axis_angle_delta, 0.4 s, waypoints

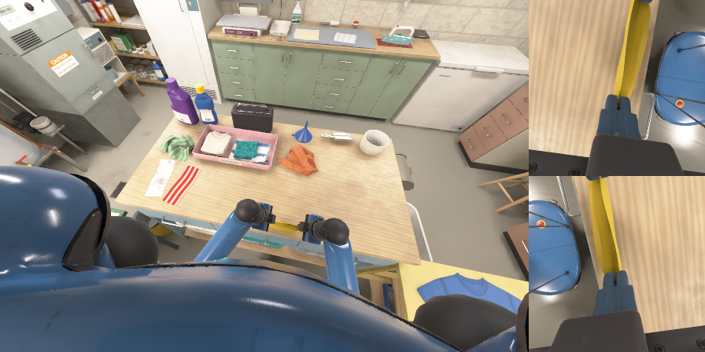R 324 -89 133, 25 29 -92, 97 -2 25, 2. L 329 38 131, 24 -30 -92, -97 2 -26, 2. Base. Camera 97 15 850, 52 11 -85, 21 -98 0

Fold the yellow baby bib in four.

right position: -3.9 0.0 -0.5; rotation: 0.11 -0.45 0.89 1.0; gripper: 0.0
left position: -3.8 0.0 -0.5; rotation: -0.39 -0.71 0.59 0.8; gripper: 0.0
base: 0.0 0.0 0.0
